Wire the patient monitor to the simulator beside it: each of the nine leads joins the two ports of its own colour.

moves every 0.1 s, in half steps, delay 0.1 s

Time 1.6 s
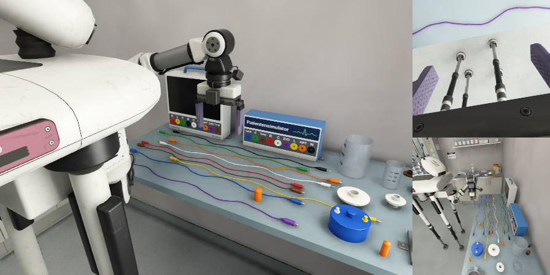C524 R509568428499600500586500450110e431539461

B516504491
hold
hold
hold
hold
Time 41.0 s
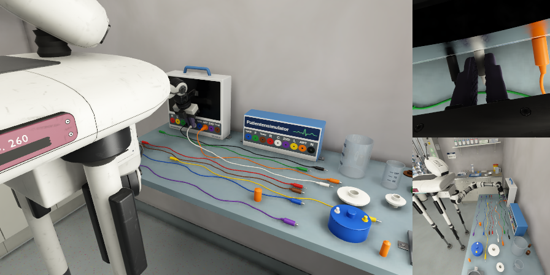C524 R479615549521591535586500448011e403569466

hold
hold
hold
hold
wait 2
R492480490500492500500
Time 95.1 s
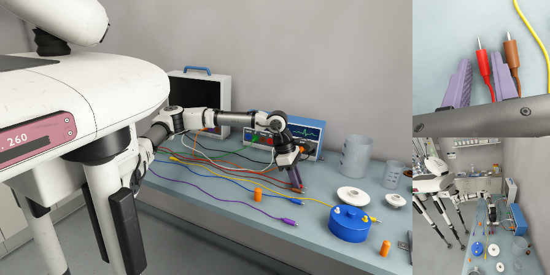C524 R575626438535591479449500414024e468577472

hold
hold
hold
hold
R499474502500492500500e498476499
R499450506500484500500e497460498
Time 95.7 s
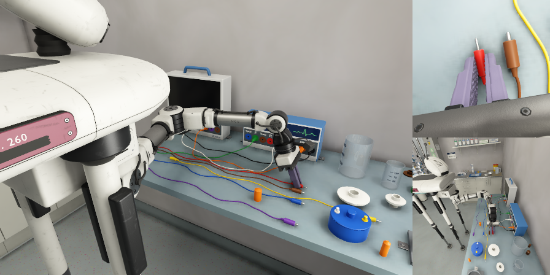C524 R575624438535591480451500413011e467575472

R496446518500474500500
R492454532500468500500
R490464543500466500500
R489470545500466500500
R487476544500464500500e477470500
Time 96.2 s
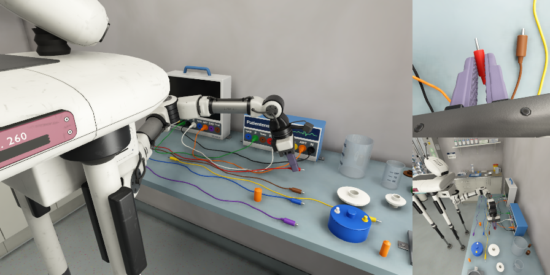C524 R573612447540591490477500403011e462567472

R486482545500464500500e475468499
R486490545503466499500e479478499
R486496545502466501500e481484500
R487500544500464500500e484484499
R486500545500464500500e484484499
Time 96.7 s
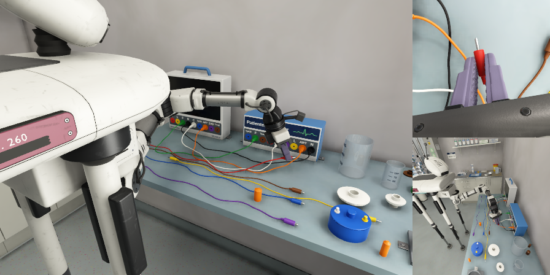C524 R569610459540591505511500401011e457561472

R486500545500466500500e487486499
R486500545500466500500e489486498
R484500544500464500500
R483500546503464499500
R483498546503464499500
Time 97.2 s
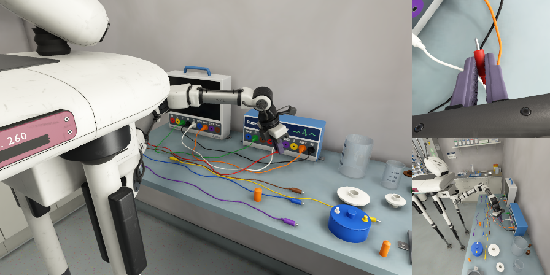C524 R564610472537591518543500410011e454557472

R484500544500466500500
R485504543500466500500e500488496
R485508543500464500500e500488496
R484514544500464500500e504494498
R484520544500466500500e504502500
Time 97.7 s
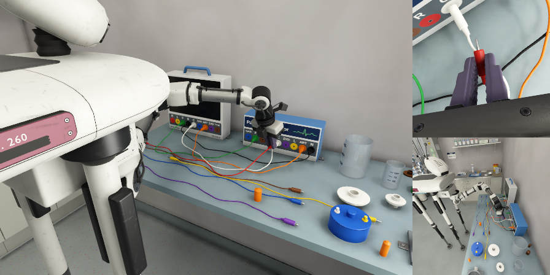C524 R560611484529591529571500429011e454555471

R486522541500470500500e507504500
R492518540502472501500e510504499
R502510534502478501500e517504499
R509504527500486500500e517504499
R507502516e510502499
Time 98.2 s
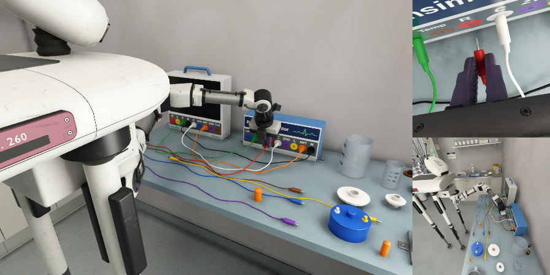C524 R559616494521591535585500447011e457556471

R501500506501498498500
hold
R500498500500500500500
hold
R502500501
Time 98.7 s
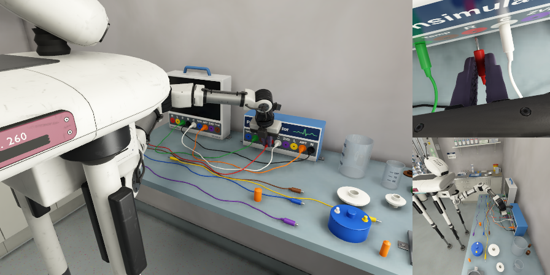C524 R559615495521591535585500448011e457556471

R502500504
R505500508497500501500
R506500509
R507500511
R509500512
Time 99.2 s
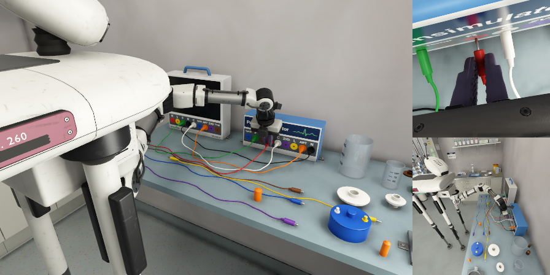C524 R561615497521592534585500448011e459557471

R511500516
R513500520
R514500523
R512500519
R510500514504500498500
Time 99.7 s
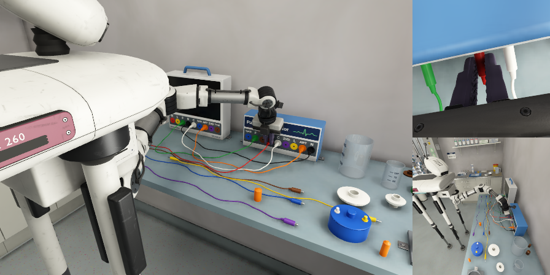C524 R562615499519593532585500448011e462559471

R505500508
R502500501
R500500500
hold
hold
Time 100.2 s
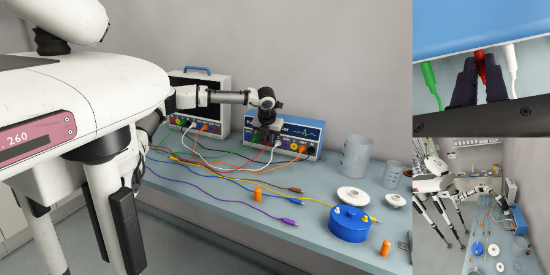C524 R562615499520592534585500448011e461558471

R500500500501500498513
hold
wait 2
R500500500
hold
hold
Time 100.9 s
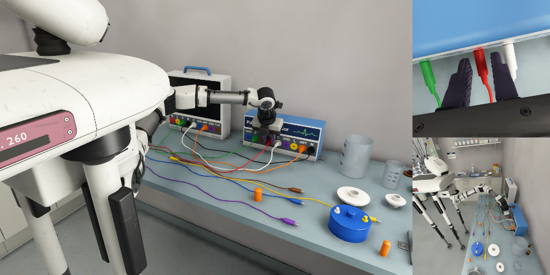C524 R562615499521592534585500448024e461558471

hold
R496480488500506500500e490482496
R491464473500516500500
R495470459500526500500
R503488450499532502500
R508498446499536502500
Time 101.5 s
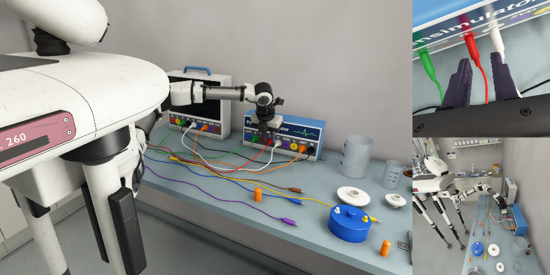C524 R561610491526592530575500434024e456555471

R509500444500536500500e486504503
R509500444500536500500e490500501
R508500446500536500500e492504502
R508500446500536500500e493508503
R509500444500536500500e495510504
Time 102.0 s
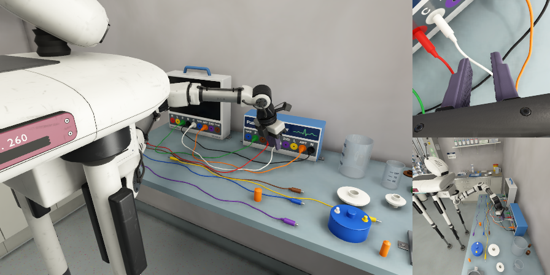C524 R563610477534592521551501414024e454556471

R509502444497536501500e500512504
R507502443497538501500
R506500445500538500500
R507500443500536500500
R509500444500536500500
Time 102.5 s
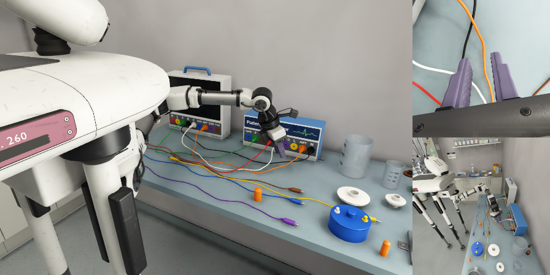C524 R566610460540592506515500401024e454560473

R506502445500536500500e509510501
R506502445498536499500e512510500
R506502445498536499500e516516501
R507510443500536500500e519516500
R506520445500536500500
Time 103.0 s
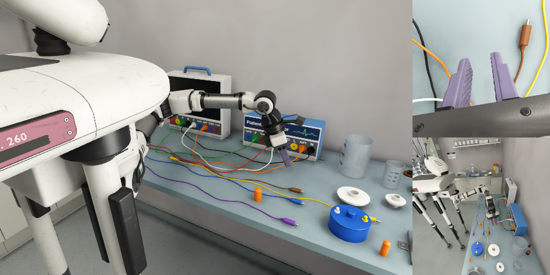C524 R567610447540591494484500401024e457563473

R503530446499536502500
R504538448499534502500
R503534457500528500500
R502522471500520500500
R501510484
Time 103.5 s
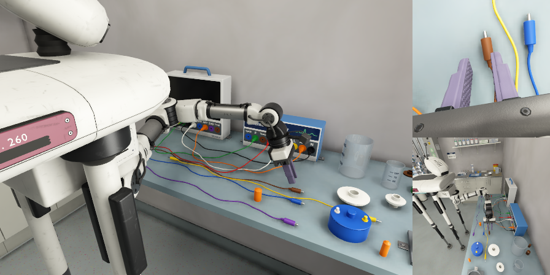C524 R569619433536592482454500411024e463571473

hold
hold
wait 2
R507512497
R511522493e511502497
R511524493
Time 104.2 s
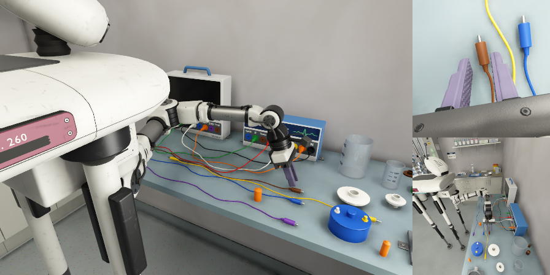C524 R570621431536592481453500412024e465572473

R508520495
R504518498
R500518500
hold
hold
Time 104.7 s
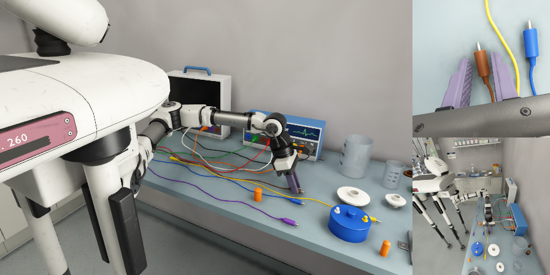C524 R571626431535592481453500412024e466574473

R500500500
R500500500500498500476
hold
hold
hold
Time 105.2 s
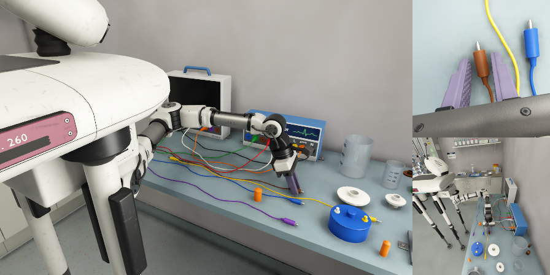C524 R571626431536592482454500411019e466574473

hold
hold
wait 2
R500472504500492500500
R498446511500484500500
R493440526500474500500e481460500
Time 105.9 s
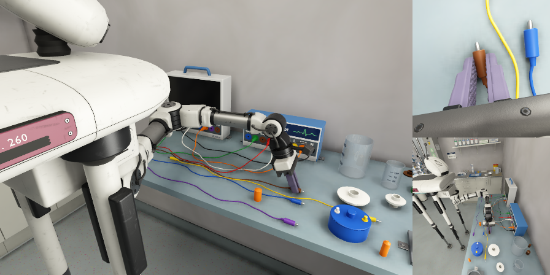C524 R571622431536592483458500409013e465571472

R489448545501466498500e471458501
R486460557500464500500e467462500
R484470560500462500500
R482480562500462500500
R482490562500464500500
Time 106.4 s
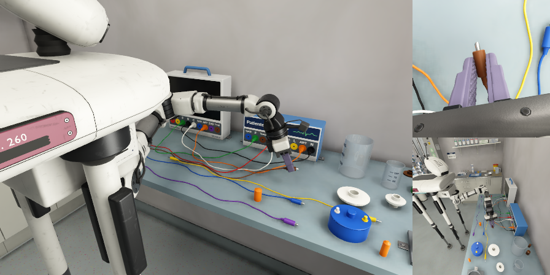C524 R567610445540591496489500401013e457562473

R482498562500464500500
R484500560502462501500e477484500
R484500560502462501500e480480497
R484498560500464500500e480482497
R481500561500464500500
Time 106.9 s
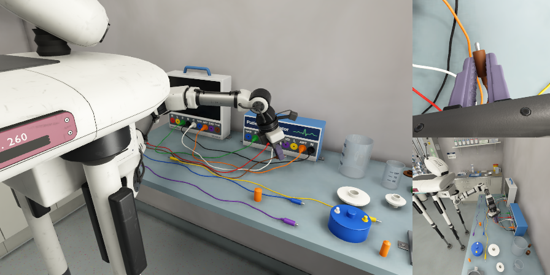C524 R562610461539592510524500403013e451558472

R481500561500462500500
R481500561501462498500
R481500561502464501500
R481500561502464501500e495486497
R482502559500464500500e498486496
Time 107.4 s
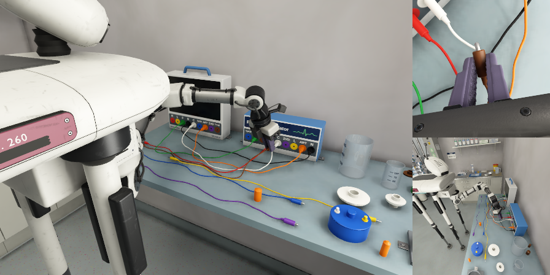C524 R557610478533592523556500417013e448556472

R479510560500462500500e497494498
R479520560500464500500e500502500
R484524556500466500500
R490524550502470501500
R501516540502478501500
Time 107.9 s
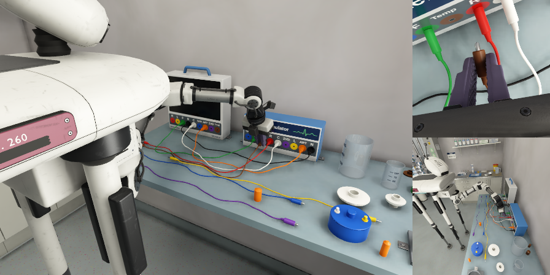C524 R552614494523592532580500441013e449556472

R509506531501486498500
R507500516
R502500504
hold
R500500500
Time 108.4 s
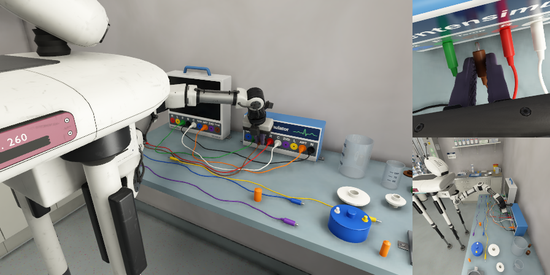C524 R553616500521591534585500448013e451557472

R502500501499500502500
R502500504
R503502507496500502500
R504502509
R505500510
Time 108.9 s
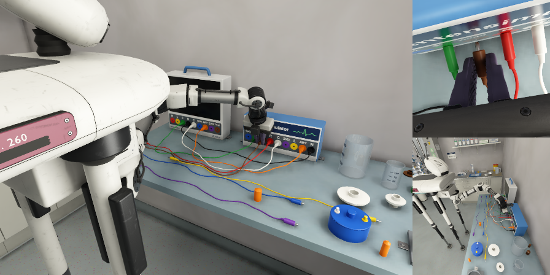C524 R554616501520592533585500448013e453558472

R509498512
R510500514e511496497
R511500516
R513500520
R511500516
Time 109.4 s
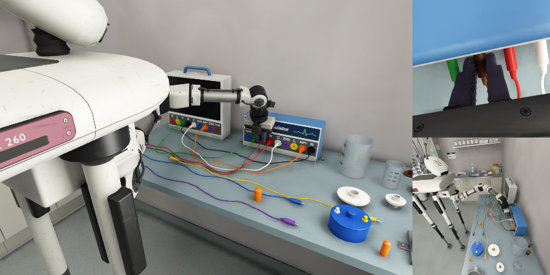C524 R555616504518593531585501448013e456558472

R509500512
R504500505
R499500497
hold
R499500497
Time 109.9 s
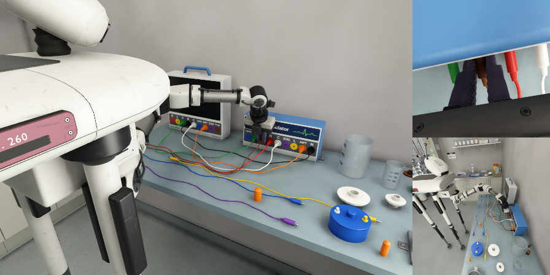C524 R555616504520592533585500448013e455558472

hold
hold
R499500497500500500511
hold
hold
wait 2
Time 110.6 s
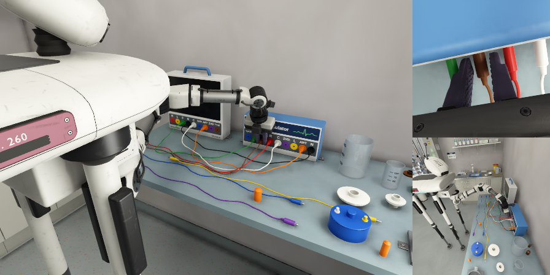C524 R555616503520592533585500448024e455558472

hold
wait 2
R489480491500494500500
R475462484500484500500
R446466497500476500500e464468494
R418484510500470500500e441488501
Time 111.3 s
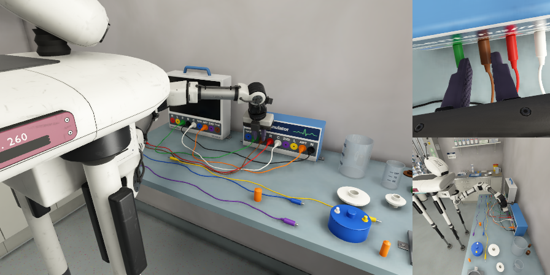C524 R549610502516592535590500457024e450554471

R402496521500464500500e429508505
R396500523500464500500
R395500524500464500500
R395500524500464500500e431488490
R395500524500464500500e434484485
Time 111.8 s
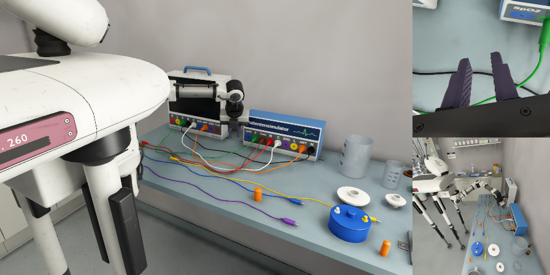C524 R521610508504592539599500490024e430553470

R396500523502464501500e434506489
R396500523502464501500e434524492
R396500523499464502500e436514486
R395500522499464502500e440500479
R395500522502464501500e442494476
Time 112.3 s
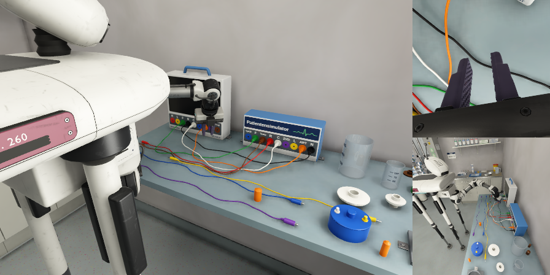C524 R492610514491592538597500524024e412555466

R396500523502464501500e443496474
R396500523500464500500e448498474
R397500521500464500500e450498474
R396500520500464500500e454496471
R396500520502464501500e457496471
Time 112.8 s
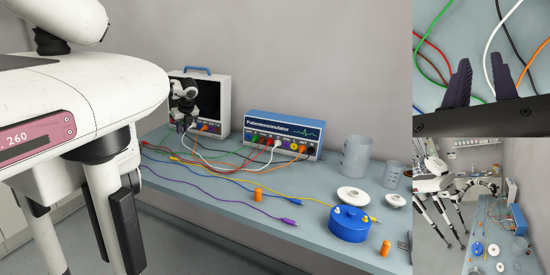C524 R464610520478592533583500555024e397555459

R397500521501464503500e460500473
R397504521499464502500e465502476
R400512520500466500500e467506477
R411526518502470501500e471512482
R425540514502474501500
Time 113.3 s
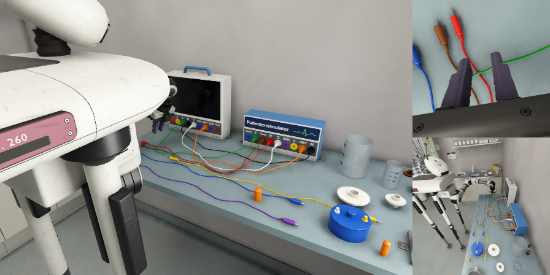C524 R436613525468591525561500579024e387556452

R443540512502480501500
R458536507500484500500
R479520503
hold
R500500500
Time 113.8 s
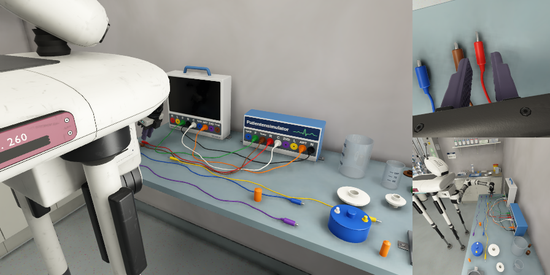C524 R427620527465591521551500586024e384560451

hold
R499502502
R494510506500504500500
R488520509500508500500
R489522507
R495518504500504500500
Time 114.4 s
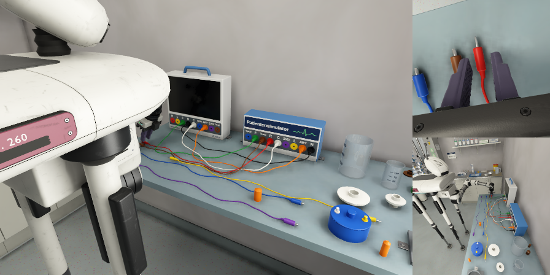C524 R425623528466591522554500584024e383563451

R499518502e500500500
R497518501e502498501
R500510500e501506503
Re501506503
hold
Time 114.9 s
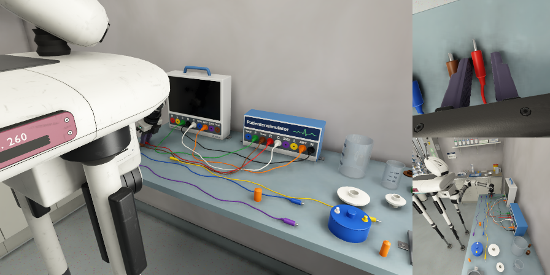C524 R425627528466591522555500583024e382563451

R500500500500500500476
hold
hold
hold
hold
hold
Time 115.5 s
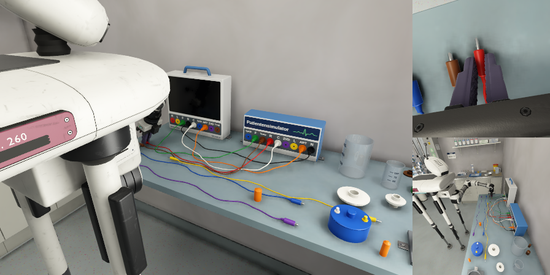C524 R425627528466591522555500583011e382563451

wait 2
R502472501500508500500
R504446505500518500500
R508446514500528500500
R514460523500534500500e503478495
R518472528500536500500e504484498
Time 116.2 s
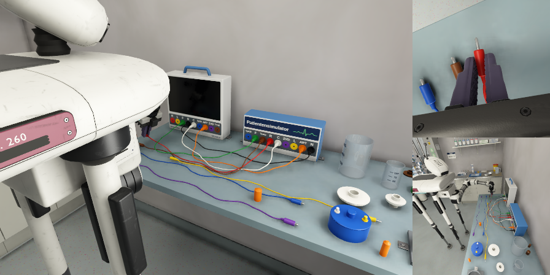C524 R426616531471591529570500571011e382559449

R520474529500538500500
R520476529500538500500
R520480529500536500500
R520484529500536500500
R520488529500538500500
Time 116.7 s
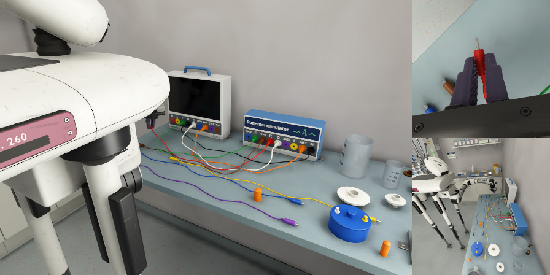C524 R432610539483591537591500542011e383559450

R518494528500538500500e505508508
R519498526500538500500e505508508
R519500526500536500500e505512508
R521502527500536500500e507518511
R521502527500538500500e507518511
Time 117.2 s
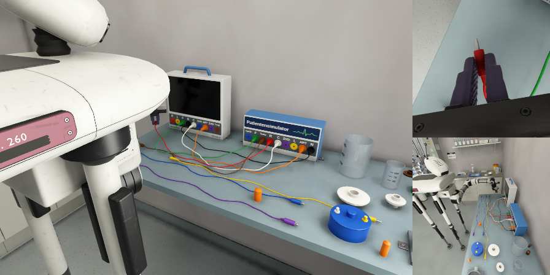C524 R437609547496591540600500508011e384563452

R519504526500538500500e507520511
R519508526501536498500e509520512
R519514526500536500500e512522515
R519516526500538500500e514524516
R520518524500538500500e515524517
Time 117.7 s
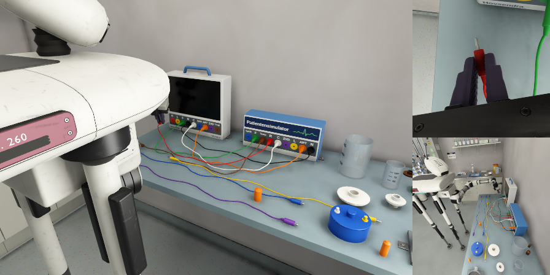C524 R442612554511592539596500473011e387569456

R520518524500536500500e521520520
R519514526500532500500
R519510526500524500500
R517504525500514500500
R511500516500506500500
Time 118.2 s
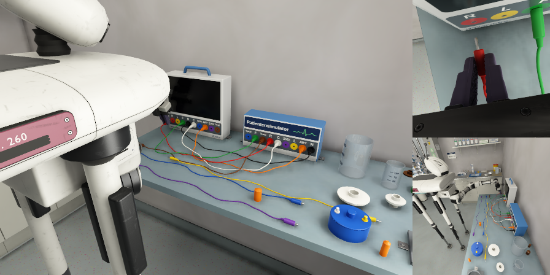C524 R448616561520592534586500449011e394573462

hold
R500498500
hold
hold
R502500504503502499500
R504500509
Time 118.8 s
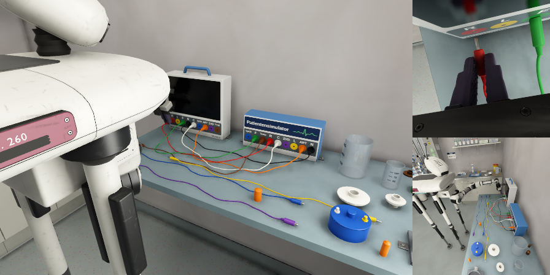C524 R448615562521591535585500448011e395573462

R504500509
R505500510
R509500512
R513500517
R514500523
